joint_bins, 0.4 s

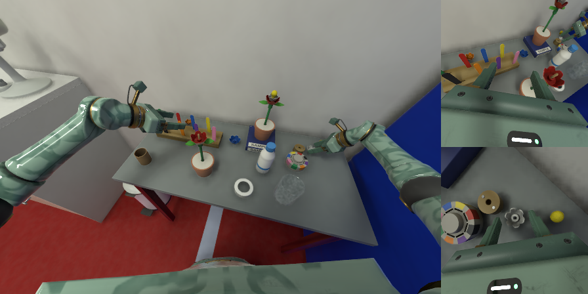R joints 47 47 -33 44 -116 75 -86, 567 -488 32, 39 34 -86, 64 -77 -1, 58. L joints 54 47 -48 107 -124 58 -22, 556 134 241, 51 -65 -56, -79 -62 0, 73. Torso joints 373. Base. Camera 132 -4 584, 65 -4 -76, -6 -100 0

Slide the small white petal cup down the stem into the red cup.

130 124 127 121 128 126 125 135 128 128 128 128 128 128 128 168 128 128 128 128
